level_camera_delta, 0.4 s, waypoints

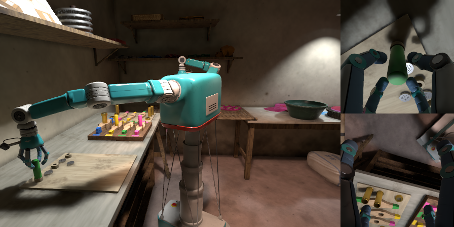R 105 188 1769, 0 100 0, -53 0 -84, 126, tips 0 -73 123, 72 0 123, 0 72 123, -72 0 123. L -578 402 750, 0 100 0, -98 0 -18, 43, tips 0 28 123, 28 0 123, 0 -28 123, -28 0 123. Base. Camera 499, 0 25 97, 100 1 0

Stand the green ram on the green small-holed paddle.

R500500500 L500500500500500500481t500490499i489500498m500511498r511500498 B500500500
